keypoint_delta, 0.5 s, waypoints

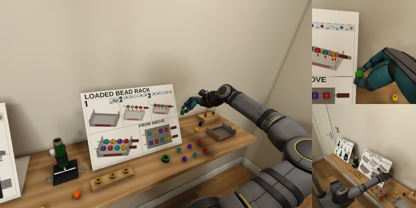R 157 350 655, -64 77 -4, -7 -1 100, 5, tips 13 27 104, 13 52 105, 5 37 55. Base. Camera 516, 3 44 90, 100 -7 0

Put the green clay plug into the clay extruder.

R391470428504500491501500481t500510497i502491497m500500499 B500500500
